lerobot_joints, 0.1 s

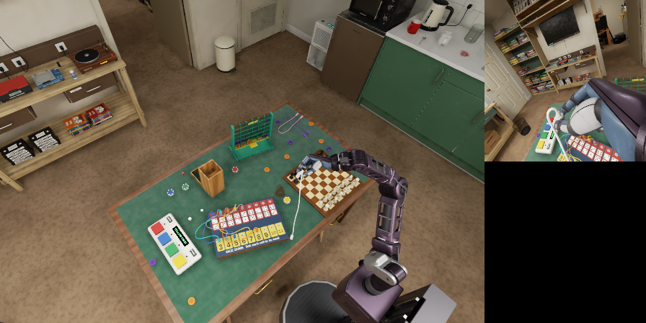R joints 144 37 -93 77 119 -58 83, 484 -32 618, 12 89 -45, 99 -13 0, 1, tips 11 29 105, 14 49 106, 6 37 54, -8 35 48, -18 34 44. Torso joints 546. Base. Camera 201 506 1472, 44 -39 -81, -66 -75 0
{"j1.pos": 143.7, "j2.pos": 37.0, "j3.pos": -92.8, "j4.pos": 77.3, "j5.pos": 118.8, "j6.pos": -57.6, "j7.pos": 83.4, "grip.pos": 2, "thumb_x.pos": 10.9, "thumb_y.pos": 29.1, "thumb_z.pos": 105.1, "index_x.pos": 13.9, "index_y.pos": 48.7, "index_z.pos": 106.4, "middle_x.pos": 5.9, "middle_y.pos": 37.1, "middle_z.pos": 54.0, "ring_x.pos": -8.4, "ring_y.pos": 35.4, "ring_z.pos": 48.4, "little_x.pos": -17.9, "little_y.pos": 34.2, "little_z.pos": 44.0, "t1.pos": 546.1, "forward.pos": 0.0, "left.pos": 0.0, "turn_left.pos": 0.0}

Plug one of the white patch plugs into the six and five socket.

{"j1.pos": 143.8, "j2.pos": 37.0, "j3.pos": -92.8, "j4.pos": 77.3, "j5.pos": 118.8, "j6.pos": -57.6, "j7.pos": 83.4, "grip.pos": 0, "thumb_x.pos": 13.5, "thumb_y.pos": 39.9, "thumb_z.pos": 102.0, "index_x.pos": 14.4, "index_y.pos": 38.6, "index_z.pos": 102.6, "middle_x.pos": 5.9, "middle_y.pos": 37.1, "middle_z.pos": 54.1, "ring_x.pos": -8.5, "ring_y.pos": 35.4, "ring_z.pos": 48.3, "little_x.pos": -17.6, "little_y.pos": 34.2, "little_z.pos": 44.1, "t1.pos": 546.1, "forward.pos": -0.2, "left.pos": 0.2, "turn_left.pos": 0.0}
